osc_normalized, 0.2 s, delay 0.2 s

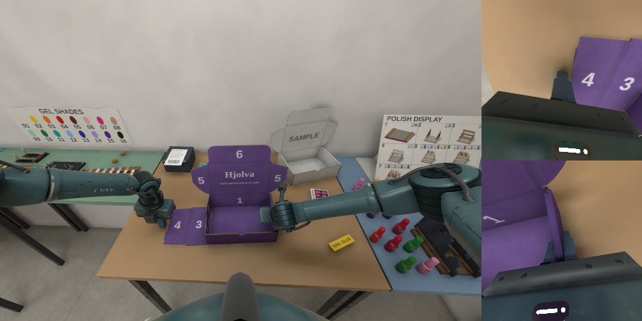R 508 -112 842, 56 1 -83, 3 -100 0, 10. L 478 277 832, 1 3 -100, -7 -100 -3, 0. Base. Head 0 40. Camera 108 0 1434, 77 0 -64, 0 -100 0

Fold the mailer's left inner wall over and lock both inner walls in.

[0.000, 0.000, 0.000, 0.000, 0.000, 0.000, 0.84, 0.000, 0.000, 0.000, 0.000, 0.000, 0.000, 0.99, 0.000, 0.000, 0.000, 0.000, 0.000]
